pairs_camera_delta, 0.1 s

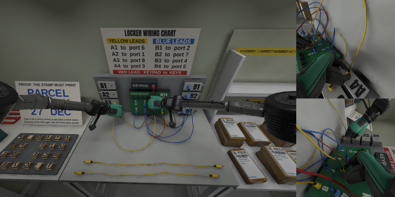R 36 46 726, 3 6 100, -100 -3 3, 0, tips 17 36 124, 16 58 125, 7 44 64, -10 42 56, -22 42 52. L -208 88 764, -22 -1 98, -93 -31 -21, 0, tips 16 -36 125, 16 -58 126, 6 -45 63, -10 -43 56, -22 -42 51. Base. Head 0 36. Camera 610, 0 -78 -63

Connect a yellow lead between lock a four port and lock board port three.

R: position x=+2 y=-5 z=+8 rotation rx=+0.0 ry=+0.2 rz=+0.1 thumb thumb_x=+0 thumb_y=+14 thumb_z=-5 index index_x=+2 index_y=-13 index_z=-5 middle middle_x=+0 middle_y=+0 middle_z=+1 ring ring_x=+0 ring_y=+0 ring_z=+0 little little_x=+0 little_y=+0 little_z=+0 | L: position x=-2 y=-6 z=+8 rotation rx=+0.1 ry=-0.2 rz=+0.0 grip=-1 thumb thumb_x=+0 thumb_y=-15 thumb_z=-5 index index_x=+2 index_y=+14 index_z=-5 middle middle_x=+0 middle_y=+0 middle_z=+0 ring ring_x=+0 ring_y=+0 ring_z=+0 little little_x=+0 little_y=+0 little_z=+0 | base forward=+0 left=+0 turn_left=+0.0 | head pan=+0.1 tilt=+0.0
